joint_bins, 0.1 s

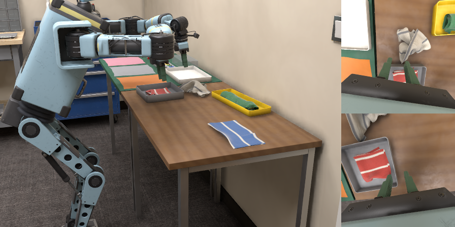R joints 119 32 -90 117 -98 89 -101, 453 -97 907, 13 1 -99, 10 -100 1, 32. L joints 116 14 -81 71 -102 92 46, 622 62 928, 15 0 -99, -17 -99 -2, 34. Torso joints 383. Base. Camera -43 -1865 1381, 27 90 -34, 96 -29 -1

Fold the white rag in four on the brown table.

128 128 128 128 128 128 128 75 127 127 127 130 128 128 129 78 128 128 128 128
